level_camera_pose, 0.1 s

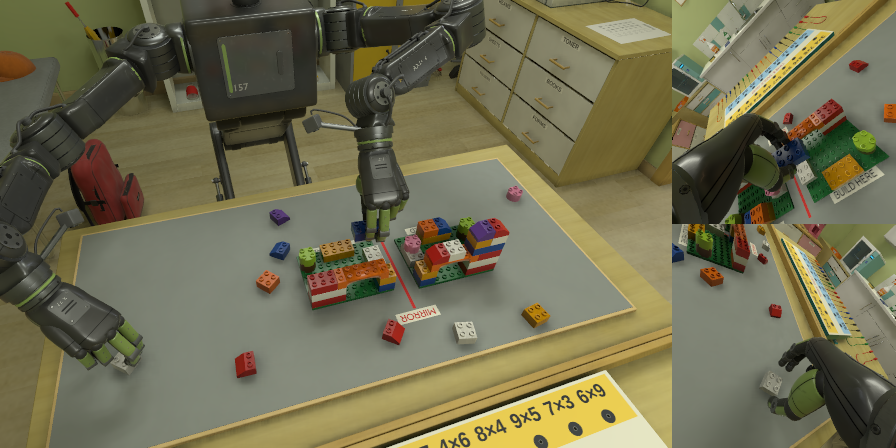R -336 609 327, -1 100 1, 92 2 -39, 48, tips 15 15 124, 23 79 126, 6 78 126, -10 40 66, -21 39 59. L 67 548 534, 0 100 -1, -22 1 98, 25, tips 15 -28 124, 23 -68 125, 7 -69 125, -10 -43 56, -22 -42 51. Base. Camera 673, 1 71 70, 100 -1 0
R416652332499600501592502461048t500500500i500500500m500500500r500500500l500500500 L517637383500600499478501598025t500500500i500500500m500500500r500500500l500500500 B500500500

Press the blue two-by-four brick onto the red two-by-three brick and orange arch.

Rt500500501i500501500 L507638373500600498476502597010t505463483i498522493m499520492
